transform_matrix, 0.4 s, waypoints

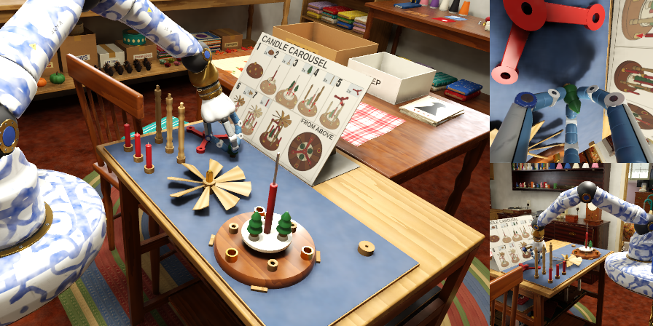R 616 207 42, 32 -26 -91, 70 -59 41, 19, tips 0 -18 146, 16 9 146, -15 8 146. Base. Camera 82 -640 606, 48 70 -52, 85 -52 9
matrix: 0.642 0.699 0.317 0.616 0.767 -0.587 -0.259 0.207 0.005 0.409 -0.913 0.042; gripper: 0.019; thumb: 0.000 -0.018 0.146; index: 0.016 0.009 0.146; middle: -0.015 0.008 0.146
base: 0.000 0.000 0.000

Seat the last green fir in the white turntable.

matrix: 0.642 0.699 0.316 0.615 0.767 -0.587 -0.259 0.206 0.005 0.409 -0.913 0.055; gripper: 0.004; thumb: 0.000 -0.008 0.141; index: 0.003 0.002 0.139; middle: -0.002 0.001 0.139
